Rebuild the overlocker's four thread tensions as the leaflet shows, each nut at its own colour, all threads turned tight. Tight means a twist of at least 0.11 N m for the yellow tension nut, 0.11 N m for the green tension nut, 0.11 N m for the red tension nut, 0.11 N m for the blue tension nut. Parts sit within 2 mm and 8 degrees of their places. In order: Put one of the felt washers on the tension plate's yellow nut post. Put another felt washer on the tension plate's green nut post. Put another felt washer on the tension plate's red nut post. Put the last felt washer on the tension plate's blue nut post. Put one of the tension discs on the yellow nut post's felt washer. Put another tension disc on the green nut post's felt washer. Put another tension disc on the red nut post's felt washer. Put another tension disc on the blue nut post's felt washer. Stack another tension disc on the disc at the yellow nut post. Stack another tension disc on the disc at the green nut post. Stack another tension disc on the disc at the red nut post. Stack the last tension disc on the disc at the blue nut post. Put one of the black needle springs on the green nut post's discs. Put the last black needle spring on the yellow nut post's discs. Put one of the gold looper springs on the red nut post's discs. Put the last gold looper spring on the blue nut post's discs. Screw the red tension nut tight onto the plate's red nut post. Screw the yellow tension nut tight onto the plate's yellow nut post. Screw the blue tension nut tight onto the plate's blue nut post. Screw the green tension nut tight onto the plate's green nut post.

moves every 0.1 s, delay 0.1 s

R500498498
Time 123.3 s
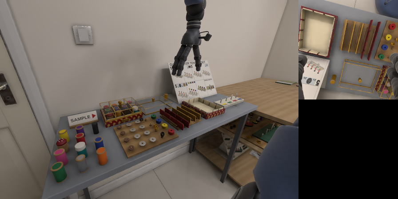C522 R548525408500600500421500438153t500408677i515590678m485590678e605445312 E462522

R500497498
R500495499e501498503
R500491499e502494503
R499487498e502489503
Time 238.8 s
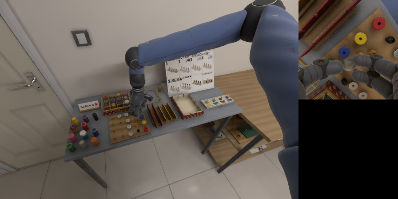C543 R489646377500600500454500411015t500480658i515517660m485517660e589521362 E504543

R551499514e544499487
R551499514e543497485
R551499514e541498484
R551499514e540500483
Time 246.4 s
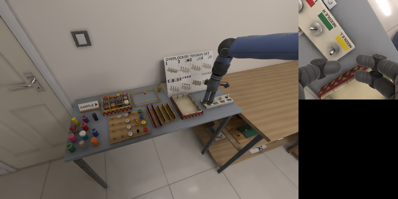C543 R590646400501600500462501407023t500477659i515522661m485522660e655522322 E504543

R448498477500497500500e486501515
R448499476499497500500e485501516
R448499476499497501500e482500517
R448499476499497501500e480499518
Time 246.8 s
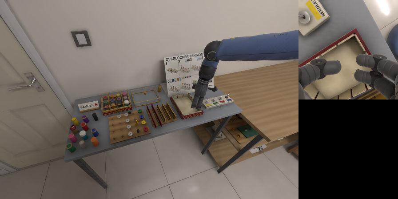C543 R569646391501600500466501406023t500477659i515522661m485522660e648521329 E504543

R448498477500497501500e480500518
R448498477500497501500e476501520
R448499476499497500500e475500521
R449499476499497500500e471501522
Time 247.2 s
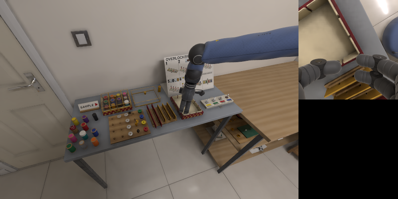C543 R548646381501600500470501405023t500477659i515522661m485522660e638520338 E504543

R448499476500497500500e470501522
R448499476500497501500e467503522
R448499476499497501500e467501521
R449498476499497501500
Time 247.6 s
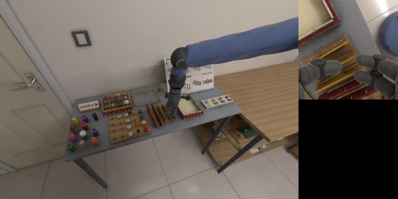C543 R527646371500600500474500403023t500477659i515522661m485522660e623520348 E504543

R449498477500497500500
R448499477500497500500
R448499476500497500500e456503520
R448499476500497501500e455501517
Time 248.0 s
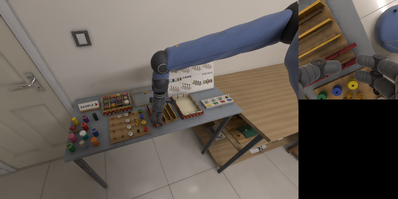C543 R506646362501600500479501402023t500477659i515522661m485522660e604520357 E504543

R448498476500497501500e454500515
R448500476499497500500
R448501476499497500500
R453506479500497501500
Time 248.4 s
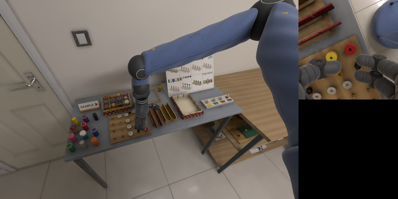C543 R484646352501600500483500401023t500477659i515522661m485522660e582520363 E504543

R459511481500497501500
R470514485500497501500e470513507
R483515492e481511504
R494512497500499500500
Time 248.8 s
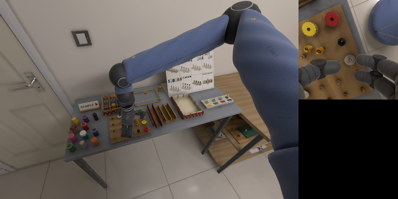C543 R472652346500600500487500401023t500477659i515522661m485522660e569525366 E504543

R498506498500499500500
hold
hold
hold
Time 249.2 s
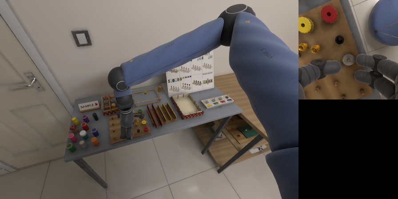C543 R471654346500600500487500401023t500477659i515522661m485522660e568526366 E504543

R500505500
R500510500
R500513499
R499511499
R499506499
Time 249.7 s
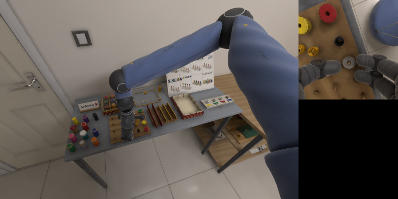C543 R472658346500600500487500401023t500477659i515522661m485522660e567530367 E504543

hold
hold
Rt500505500i500495500m500495500
Rt500506500
Ri500494500m500495500
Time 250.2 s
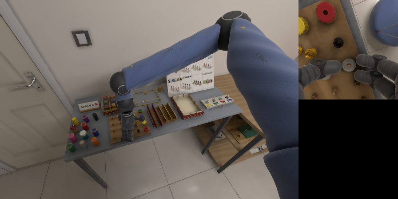C543 R472659346500600500487500401019t500479659i515520661m485520660e567530367 E504543

Rt500504500i500494500m500494500
Rt500499499i500499499m500499499
R499500499t500501498i500498498m500498498
R499499499t500502497m500498497
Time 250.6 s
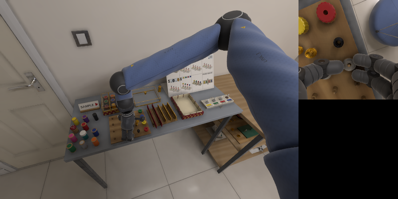C543 R472659346500600500487500401015t500480659i515517661m485517661e567530367 E504543

R499492499i500498499m500498499
R500484500t500503498m500497499
R506475502500501500500t500503499i500497499
R514469505
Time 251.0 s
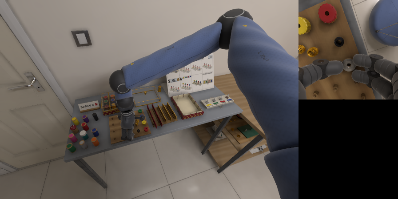C543 R472655346500600500487500401015t500480658i515517660m485517660e570526366 E504543

R529473512500502500500e538481491
R542483518500503500500e549487489
R549492521500503500500e553493487
R550497522500503499500e553499487
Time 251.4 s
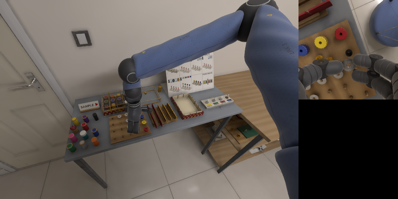C543 R486646353500600500484500401015t500480659i515517660m485517660e588520362 E504543

R550500522500503499500e551500485
R550499522e550500483
R549499521500502500500e548501481
R550499522500503499500e547501480
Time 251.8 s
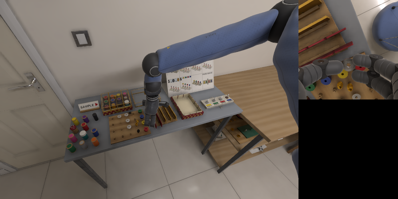C543 R507646362500600500481500402015t500480659i515516660m485517660e609520354 E504543

R550499522500503499500e545501479
R550499521501503499500e543502478
R549499521501503499500e540502478
R550499522500503499500e539502477
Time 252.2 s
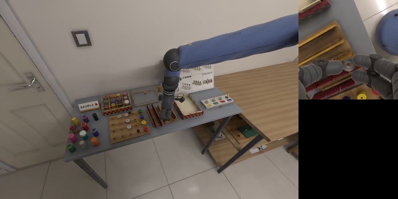C543 R528646371500600500476500403015t500480659i515516660m485517660e627520345 E504543

R550498522500503500500e536502476
R550498522501503500500
R550498521501503499500
R551499521500503499500
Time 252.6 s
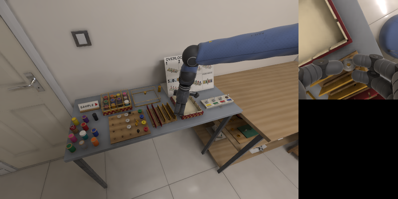C543 R549646381499600500472500404015t500480659i515516660m485517660e641521335 E504543

R550499522500503499500e525503480
R549499522501503499500e523501480
R549498522501503499500e520502482
R550498521e518503483
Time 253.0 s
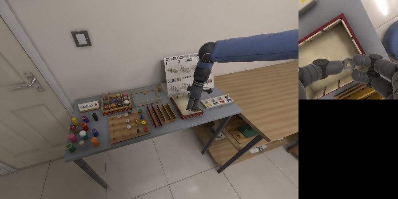C543 R570646390500600500468500405015t500480659i515516660m485517660e651522327 E504543

R551498521501503499500
R550498521501503499500
R550499521500503499500
R550499522500503499500e509504491
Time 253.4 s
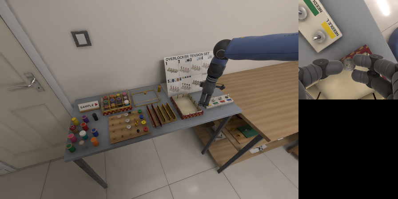C543 R592646400500600500465500406015t500480659i515516660m485517660e657523321 E504543

R549499521501503499500e507503493
R549497521501503499500e506503494
R549498521e504504497
R550499521501502499500e502505499
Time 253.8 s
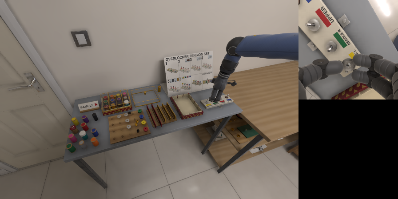C543 R613646409500600499461499408015t500480659i515516660m485517660e660524318 E504543

R550498522501503499500e500506502
R550498521501503499500e498505504
R545499519501503499500
R538500516501503499500
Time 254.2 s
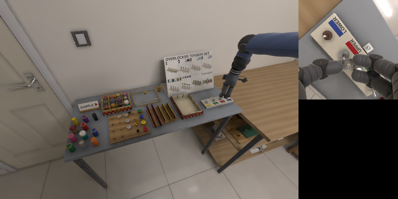C543 R634646418500600500457500410015t500480659i515516660m485517660e660525318 E504543

R527502511500503499500
R517503507
R506501503
hold
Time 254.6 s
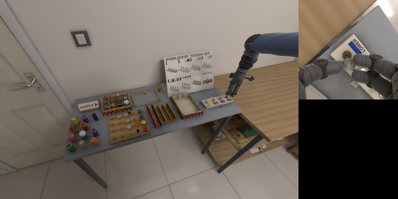C543 R645648423500600499454499411015t500480659i515516660m485517660e659527320 E504543

R498498499
hold
hold
R498499499
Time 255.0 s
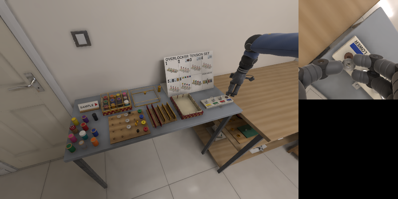C543 R645648423500600500455500411015t500480659i515516660m485517660e659527320 E504543

R498501499
R498502499
R499503499
R499503499
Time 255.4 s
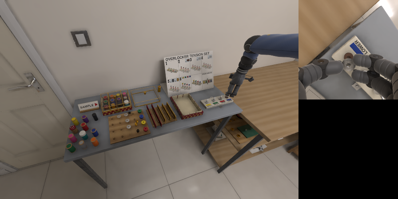C543 R645649423500600500455500411015t500480659i515516660m485517660e659528320 E504543

R499503499
R499503499
R499503499
R499503499
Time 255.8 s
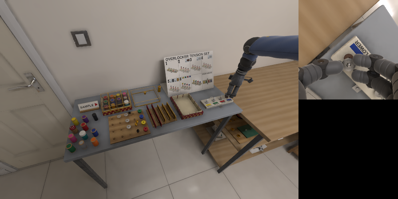C543 R645652423500600500455500411015t500480659i515516660m485517660e659529320 E504543

R499503499
R499504499
R499504499
R499504499
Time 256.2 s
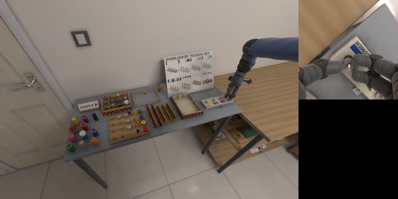C543 R645654423500600500455500411015t500480659i515516660m485517660e659530321 E504543

R499503499
R499504499
R499503499
R499503499
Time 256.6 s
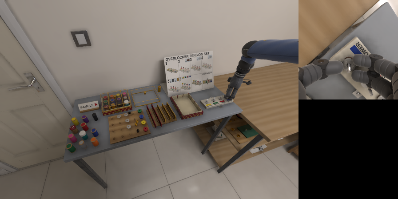C543 R645656423500600500455500411015t500480659i515516660m485517660e659531321 E504543

R499503499
hold
hold
hold
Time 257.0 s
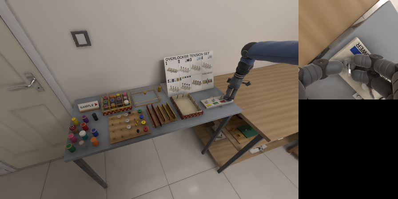C543 R645658423500600500455500411015t500480659i515517660m485517660e659532321 E504543

Rt500502499i500499500m500499500
Rt500501500i500499500m500499500
Rt500498500i500502500m500502500
Rt500497500i500503500m500503500
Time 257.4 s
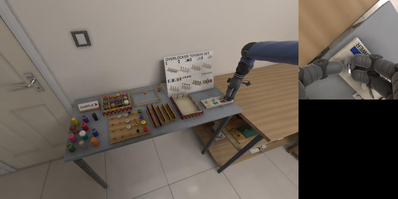C543 R645658423500600500455500411015t500480659i515517660m485517660e659532321 E504543

Rt500495500i500505500m500505500
Rt500498500
hold
hold
hold
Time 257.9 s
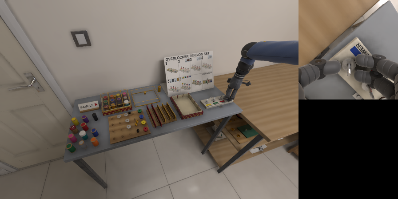C543 R645658423500600500455500411023t500476659i515522661m485522661e659532321 E504543

hold
R499494499
R499487499
R495478498e499490498
R489471495e499486497
R476473491e500488496
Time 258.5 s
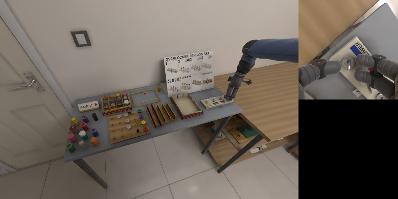C543 R644652423500600500455500411023t500476659i515522661m485522661e659527319 E504543

R461483486e500494498
R449494481e499499501
R446498480e498500502
R445499480e497499503
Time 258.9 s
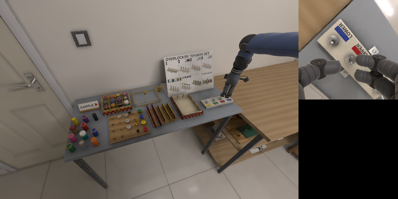C543 R627646417501600500455501411023t500476659i515522661m485522661e660525318 E504543

R446499480e495501506
R446498480e493502509
R446499480e492502510
R446499480e490500511
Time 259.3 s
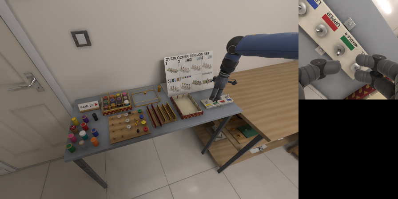C543 R605646409501600500455501411023t500476659i515522661m485522661e657524321 E504543

R445498480e488500513
R446498480e487501514
R446498480e486501515
R446499480e483501517
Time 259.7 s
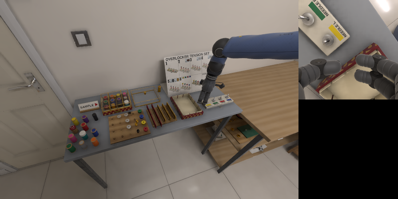C543 R583646401501600500455501411023t500476659i515522661m485522661e651523327 E504543

R446499480e480501519
R446499480e479500519
R446498480e479502519
R446498480e477502520
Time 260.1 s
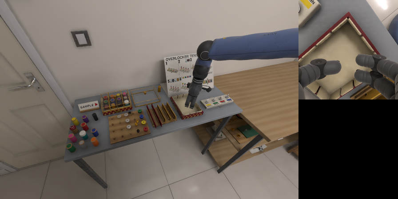C543 R561646392501600501455501411023t500476659i515522661m485522661e642522335 E504543

R446499480e474501521
R446499480e470501522
R446499480e469503522
R446498480e466503522
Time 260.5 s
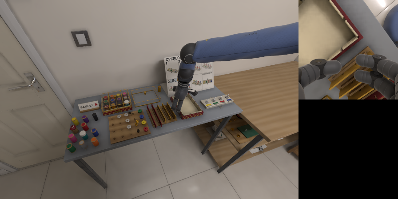C543 R539646384501600500455501411023t500476659i515522661m485522661e628522345 E504543

R447499480e465502521
R446499480e465502520
R446499480e462503520
R447498480e460504519
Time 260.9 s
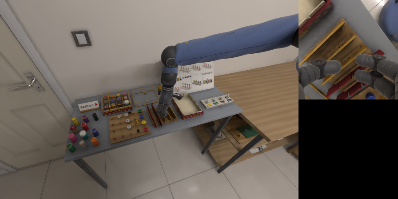C543 R517646376501600500455501411023t500476659i515522661m485522661e612522354 E504543

R446498480e458504518
R446499479e456500516
R446499480e449484512
R446500480e448486511
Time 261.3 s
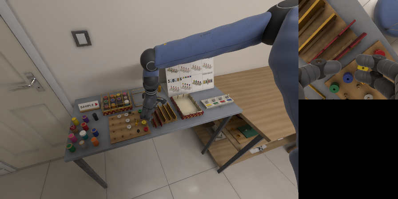C543 R495646368501600500455501411023t500476659i515522661m485522661e591519361 E504543

R446501480500500501500e450496510
R451506481e457509510
R458511484e460512508
R469514488
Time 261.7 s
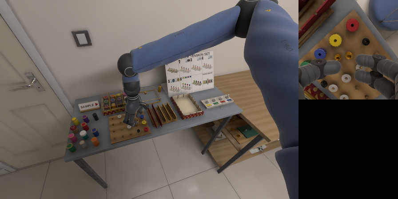C543 R474648360501600500454501411023t500476659i515522661m485522661e570520365 E504543

R482515493
R493511497
R498505498
hold
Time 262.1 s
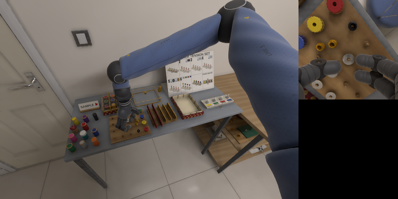C543 R468654358500600500455500411023t500476659i515522661m485522661e565524366 E504543

hold
hold
R500505500
R500511500
